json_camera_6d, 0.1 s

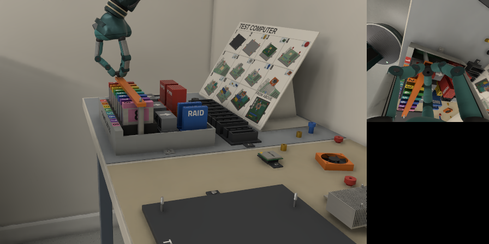R -184 -145 1039, 8 94 32, 98 -14 16, 17, tips 0 -16 150, 14 8 151, -16 9 152. Base. Camera 331, 3 -95 -32
{"arm": {"position": [-0.184, -0.145, 1.039], "rotation": [-0.193, -0.303, 0.933, 0.978, -0.138, 0.157], "gripper": 0.017, "thumb": [0.000, -0.016, 0.150], "index": [0.014, 0.008, 0.151], "middle": [-0.016, 0.009, 0.152]}, "base": [0.000, 0.000, 0.000]}

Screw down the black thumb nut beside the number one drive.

{"arm": {"position": [-0.182, -0.145, 1.037], "rotation": [0.324, -0.290, 0.901, 0.944, 0.031, -0.329], "gripper": 0.017, "thumb": [0.000, 0.009, 0.135], "index": [-0.018, -0.010, 0.126], "middle": [0.019, -0.010, 0.124]}, "base": [0.000, 0.000, 0.000]}
